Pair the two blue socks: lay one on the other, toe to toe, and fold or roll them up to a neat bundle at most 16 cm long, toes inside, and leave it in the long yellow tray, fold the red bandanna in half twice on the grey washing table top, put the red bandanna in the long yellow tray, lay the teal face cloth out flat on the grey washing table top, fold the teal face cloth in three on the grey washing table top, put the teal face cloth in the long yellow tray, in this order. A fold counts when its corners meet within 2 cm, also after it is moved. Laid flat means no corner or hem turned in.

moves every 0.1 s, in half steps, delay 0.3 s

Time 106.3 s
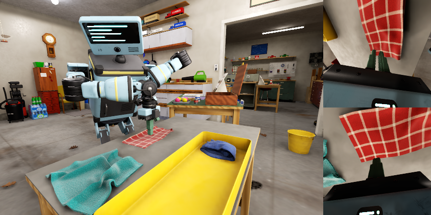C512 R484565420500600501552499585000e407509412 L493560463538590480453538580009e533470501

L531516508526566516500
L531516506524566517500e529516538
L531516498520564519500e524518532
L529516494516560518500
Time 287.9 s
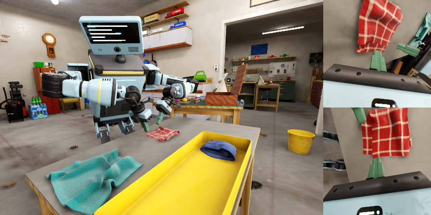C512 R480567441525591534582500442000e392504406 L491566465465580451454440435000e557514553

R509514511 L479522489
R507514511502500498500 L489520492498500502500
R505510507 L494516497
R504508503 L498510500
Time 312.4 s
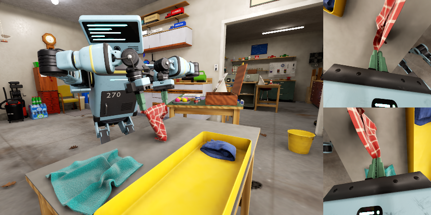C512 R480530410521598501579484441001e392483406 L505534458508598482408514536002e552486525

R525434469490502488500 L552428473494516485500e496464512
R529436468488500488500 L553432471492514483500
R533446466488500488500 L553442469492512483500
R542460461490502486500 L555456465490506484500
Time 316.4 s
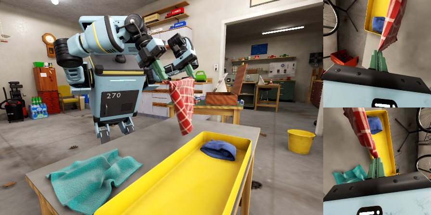C512 R503501388546586479569451447001e404472413 L539501439535586463428550548002e550472527

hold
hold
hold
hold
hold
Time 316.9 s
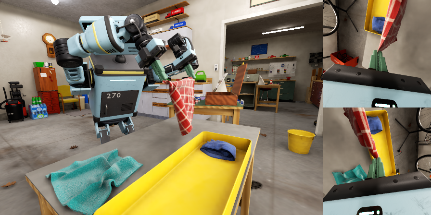C512 R503501388546586479569451447001e404472413 L539501439535586463428550548002e550472527

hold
R499506496 L499506496
R495514489 L497514490
R493526481e491504495 L494524483
R491534479e487508492 L491532479
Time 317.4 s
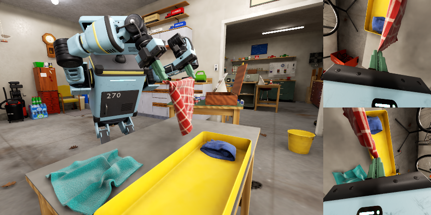C512 R503501388546586479569451447001e404472413 L539501439535586463428550548002e550472527

R488538484e486520488 L488540484
R484544496e478524485 L487544494
R480546511e472518484 L484548512
R478546525 L482548526
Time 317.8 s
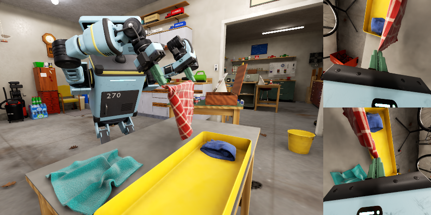C512 R501505385546586479569451447001e402474412 L537506435535586463428550548002e549474524

R473552537 L479550533
R468556540 L475556537502500502500
R460556543502500502500 L466558542
R453560548 L459560545
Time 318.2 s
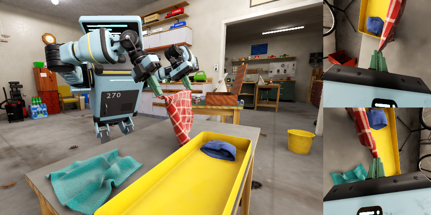C512 R497515386546586479569450447001e396478409 L534516437535586463428550548002e551478525

R451562550502500502500e455516490 L455562548502500502500e507520505
R449562549502500502500e477506493 L453562548504500503500e503520505
R448564551501500504500e461520492 L453564548e502524498
R446564551e463528493 L453564548502500502500e501526496
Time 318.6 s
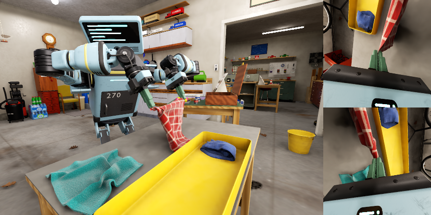C512 R489528396546587479569451447001e387483405 L527529446534586463428549548002e553484528

R445564549504498503500 L451562546502500502500
R445558547504498503500 L449560545504500503500
R441560546503500505500 L445562545504500503500
R439560546 L445560545504500503500
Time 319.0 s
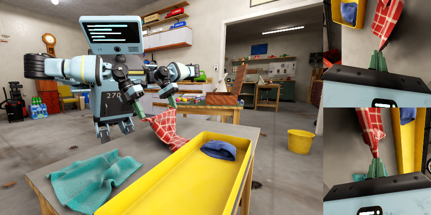C512 R479540406544588480570453447001e378487403 L518541455533587464427548549002e554489529

R439558546501500504500 L443558545503500505500
R439556546503500505500e467524502 L444556543e484540468
R441552544 L446554541502500502500e481538465
R444548543502500502500 L448550539502500502500e479538465
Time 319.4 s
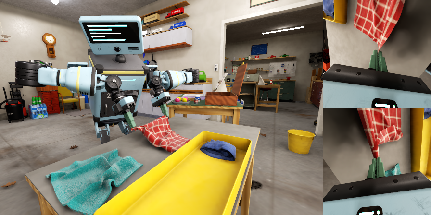C512 R465555417542589482571455446001e370494403 L504556466531589466426545550002e552497524

R450540537 L453538534502500502500e478538469
R455530532502500502500 L457530530
R460524527 L464524527
R464520523 L466520524
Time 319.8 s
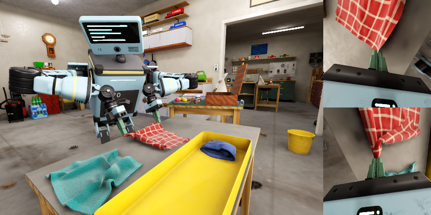C512 R452566427541590483572457445001e362499403 L492567475529590467425543550002e548505517

R475514519 L476514515
R484508512 L484510510502500500500
R493504505 L493506505
R496502501
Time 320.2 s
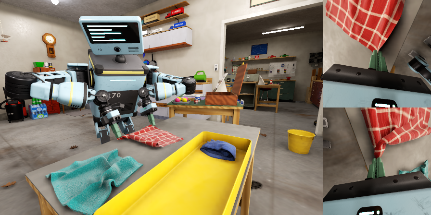C512 R443572433540590484572458445001e357504404 L484573481529590467425542550002e543513511

L500500500
R500500500
hold
hold
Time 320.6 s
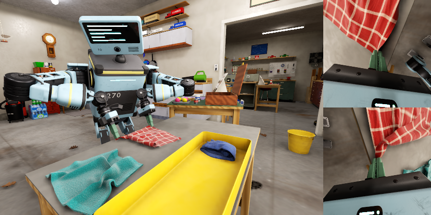C512 R441573434540590484572458445001e355505404 L482574482528590468424542551002e542515509

hold
hold
R498496502500500500515
R498494502
R498496502
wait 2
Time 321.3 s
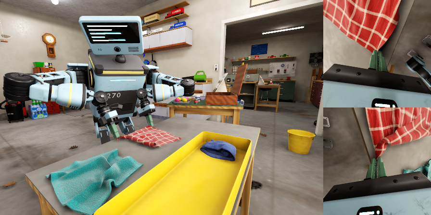C512 R441572435540590484572458445012e355505404 L482574482528590468424542551002e542515509

hold
R498494500
R496486499
R500476502501500504500
R508472503503500510495
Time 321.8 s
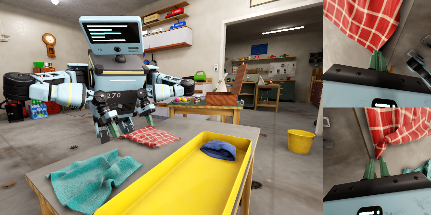C512 R441572435540590484572458445016e355505404 L482574482528590468424542551002e542515509

R523472505505500521500
R539476508510500528496e588456488
R549478511512500532500e604460494
R549480511511500534495 L500500500
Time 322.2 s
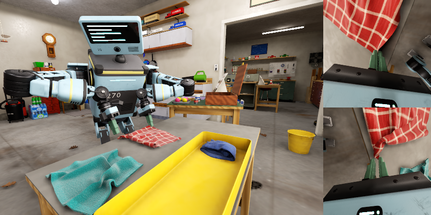C512 R441567435535593485575463444011e357501404 L482574482528590468424542551002e542515509

R537484509509500525500
R523490505506500517500
R512496504
R506498503502500502500
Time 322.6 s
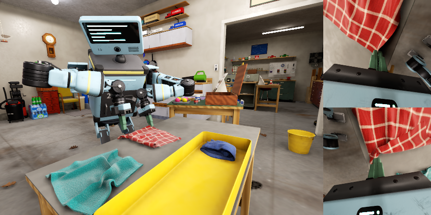C512 R451562438512599493581486442000e377494403 L482574482528590468424542551002e542515509

R500500500
hold
hold
hold
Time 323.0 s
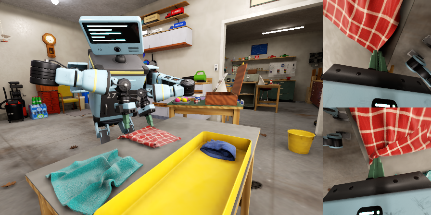C512 R454561438507600495581492442000e384492404 L482574482528590468424542551002e542515509

L498500502503500505512
L495500503505500509500
L497500504
L500500502502500502500
hold
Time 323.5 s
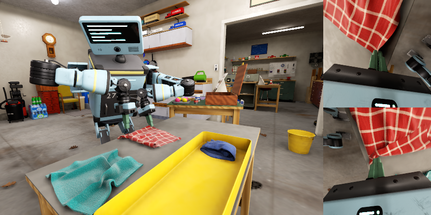C512 R454561438507600495581492442000e384493404 L481574482527591469424540551005e542515510

hold
hold
hold
L493500505505502507500
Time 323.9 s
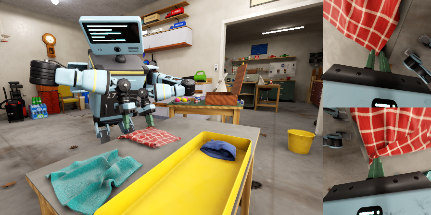C512 R454561438507600495581492442000e384493404 L481574482525592471423537552014e543515511

L486500510512502516503
L482494516517502523500e519492525
L482486516518502527500e522484529
R505500497502500500500 L489474507517502525500e522478529
R510498489504500501500 L503464494514500518494e519472525
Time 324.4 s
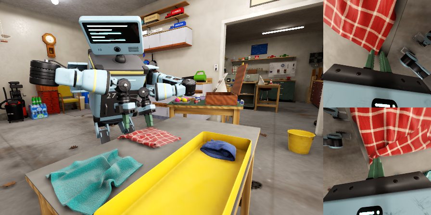C512 R454561438507600495581492442000e384493404 L479574484517596476421528554017e544515513

R522498475508500499500 L524466473509500511500e520468527
R532498460512500498500 L543472453507500509497
R542496447515500496500 L557478437505500507500
R545496442517500496500 L564484430503500506495
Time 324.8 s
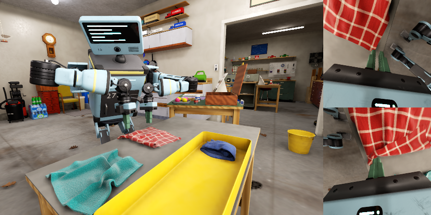C512 R455561436507600497581493442000e384493404 L478568484501599487418509557011e549510519

R546496446517498496500e516508502 L567490427503502506500
R543498450515498496500 L563494424503502505500
R540496457511500495500 L557500423502500502500e494494485
R533498466509500495500 L551508422e489498476
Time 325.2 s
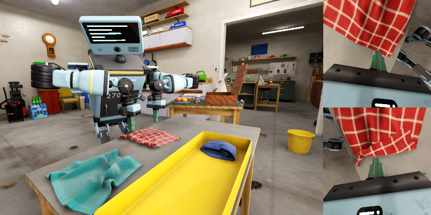C512 R464561425508599509581499442000e384496404 L491564471496599490418502557000e552505525

R530500472507500495500 L550514420e484500468
R530500474505502495500 L546518420
R530500474505502495500 L545518422
R527500478505500495500 L542518427
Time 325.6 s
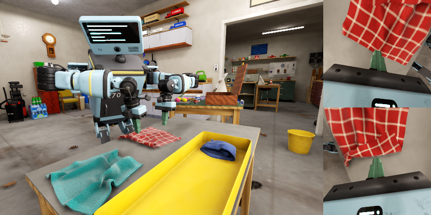C512 R472560417511598518582501442000e389497405 L503565454494599492418499558000e551504522

R523500483505500497500 L532522442
R516500488502500498500 L522524459
R507500493 L514528476
L506528489
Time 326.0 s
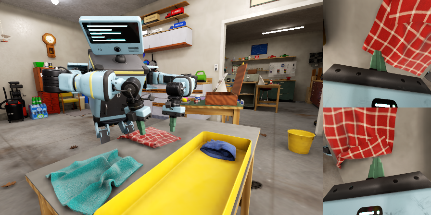C512 R478560411515596522581501442000e393500406 L513569438494599492418499558000e546506514

L501522496
L500514498
hold
L500504500
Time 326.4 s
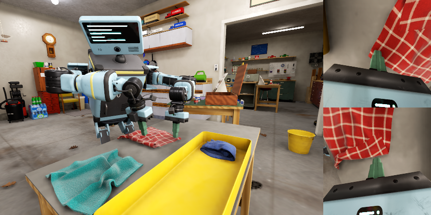C512 R480560410515596523581501442000e395500406 L516574433494599492418500558000e544509510

Le500494498
hold
hold
hold
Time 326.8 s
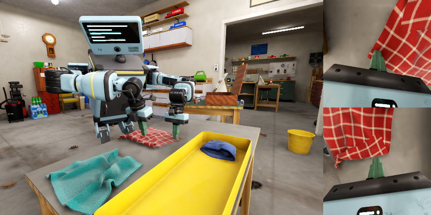C512 R480560410515596522581501442000e395500406 L516576433494599492418500558000e543510510

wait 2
L500502500
hold
L502504502
L507504507
L514504514
L523504521
L527504526
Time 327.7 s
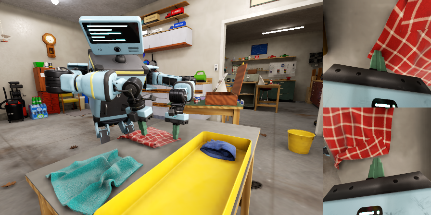C512 R480560410515596522581501442000e395500406 L516576433494599491418500558000e543509510

L528504528
L528504528
L526504528
L525504526
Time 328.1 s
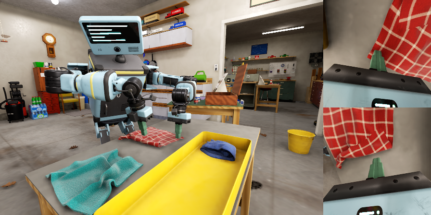C512 R480560410515596522581501442000e395500406 L519576436494599491418500558000e546509514

L520504519
L512504514
L507504507
hold
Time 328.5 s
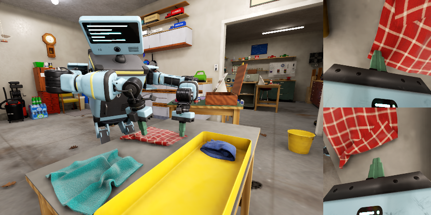C512 R480560410515596522581501442000e395500406 L526576442494599491418500558000e549509520

hold
L500504502
hold
hold
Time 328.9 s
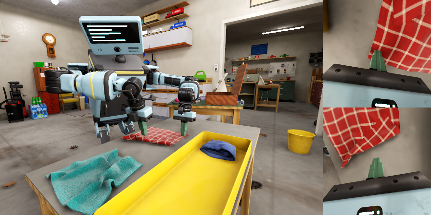C512 R480560410515596522581501442000e395500406 L527576444494599491418500558000e550509522

hold
hold
L500506502
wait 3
R511502510502500498500
R523506521503500494500
R543510536503500490500
R558512548504502488500e533510513
R563514555504502488500e538512515
R563516555506502489500e540518518
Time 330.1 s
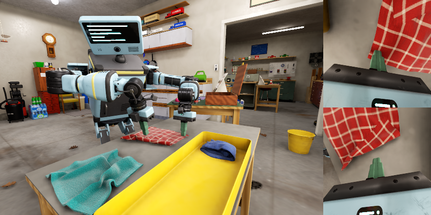C512 R482560412517596523581500442000e396501407 L527576444494599491418500558000e550509522

R557520554505500491500e540522520
R549522551505500493500e537522521
R542524546505500495500e533518521
R537526539505500497500
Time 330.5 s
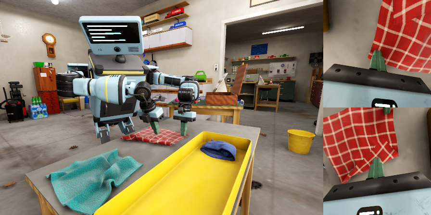C512 R495564424525593526581495441000e405505410 L527576444494599491418500558000e550509522

R526528528
R518528519502500498500 L500508500
R509522507
R504514503 L500506502
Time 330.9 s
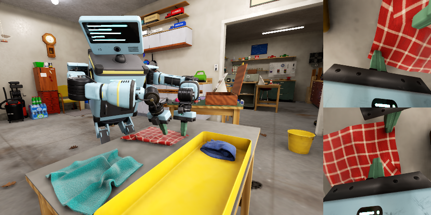C512 R504569434528591530580494441000e412509415 L527576444494599491418500558000e550509522

hold
R500504500
hold
hold
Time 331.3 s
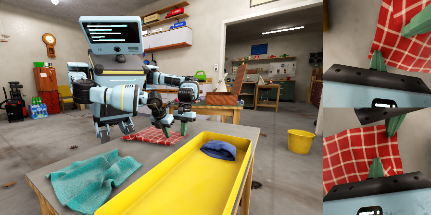C512 R507573437529591531580494441000e415512417 L527576444494599491418500558000e550509522

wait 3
R499502494
R494502485
R487502476
R480502467
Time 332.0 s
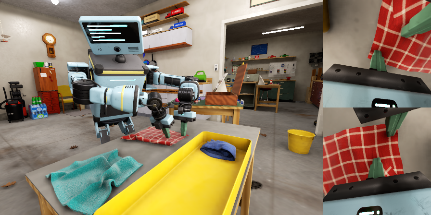C512 R507574437529591531580494441000e415512417 L527576444494599491418500558000e550509522

R477502460
R476504454
R474504452
R473504450
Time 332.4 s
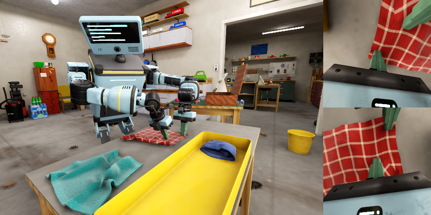C512 R504574432529591531580494441000e412513416 L527576444494599491418500558000e550509522

R471502447
R471502447
R471504449
R473502450
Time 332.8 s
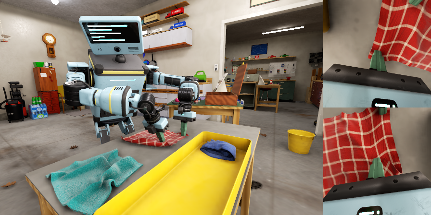C512 R499574422529590531580494441000e407513413 L527576444494599491418500558000e550509522

R473502450
R473502450
R476502454
R478502458
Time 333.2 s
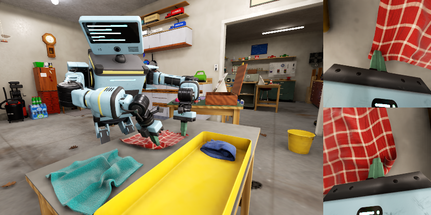C512 R493574411529590531580494441000e402514411 L527576444494599491418500558000e550509522

R483502465
R487502474
R492502485
R497502494
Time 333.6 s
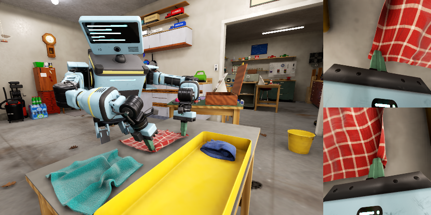C512 R487574401529590531580494441000e400514410 L527576444494599491418500558000e550509522

hold
hold
hold
hold
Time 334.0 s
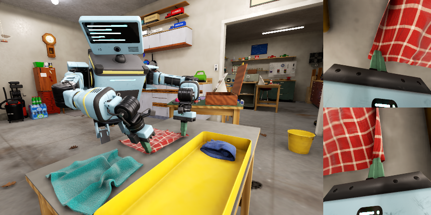C512 R485574397529590531580494441000e399514410 L527576444494599491418500558000e550509522

R498496500
R492488499498500500500
R482474501495500503500
R473464506493500509500
R462458515490498515500
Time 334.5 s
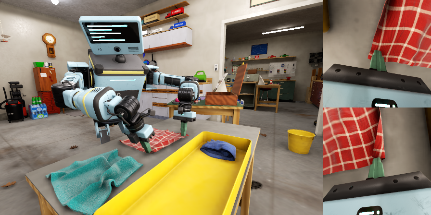C512 R485574397529591531580494441000e399514409 L527576444494599491418500558000e550509522

R457458518489498519500
R466466515490500515500
R479478509493500509500
R487490504497500506500
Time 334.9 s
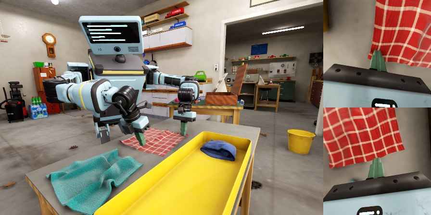C512 R478566399522594525581497442000e393509407 L527576444494599491418500558000e550509522

R496496501
hold
hold
hold
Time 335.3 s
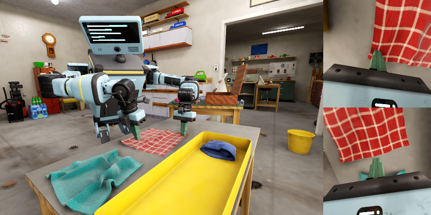C512 R473561401516597520581499441000e389504405 L527576444494599491418500558000e550509522

L502506498
L508504497
L513504496
L515504494
L513504492
L511504491
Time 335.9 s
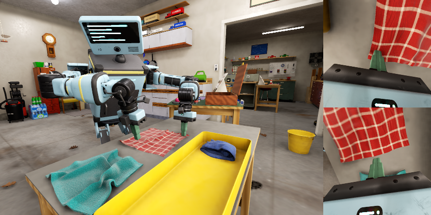C512 R473561401516597521581499442000e390504405 L528576444494599492418500558000e550509522

R500500500 L511504491
hold
L504502499
R500500500
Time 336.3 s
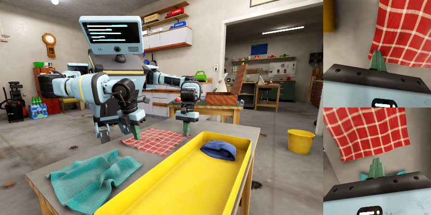C512 R473561401516597521581499442000e390504405 L531576442494599492418500558000e550509521

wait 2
L502498500
L500490500500500500510
Re502490498 L496476499502500498509
L492464499505500497520
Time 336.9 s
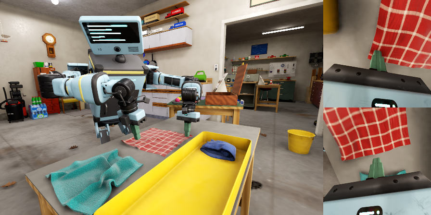C512 R473561401516597521581499442000e389504405 L532576442494599492418500558000e550509521

L488460498509500495500
L486458498509500493522
L488468500509500493500
L492480501507500495500
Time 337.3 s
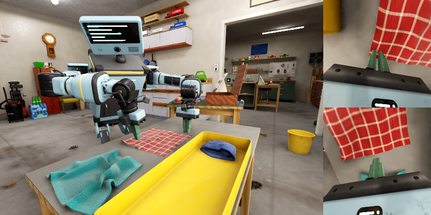C512 R473561401516597521581499442000e390503405 L531570442496600494418500558015e550507520

L496492499
L500496500
L500498500
hold
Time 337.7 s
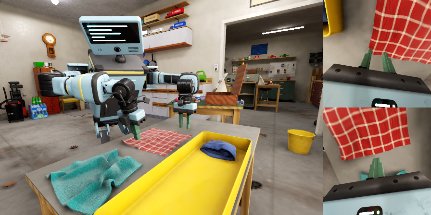C512 R473561401516597521581499442000e389503405 L528564442500600500418500558030e548504516

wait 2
B500499502
B500494508
B499488516
B499482524
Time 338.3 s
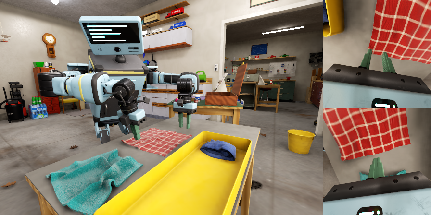C512 R473561401516597521581499442000e389503405 L528564442500600500418500558030e548503516

B499476532
B499472538
B500469543
B500466546
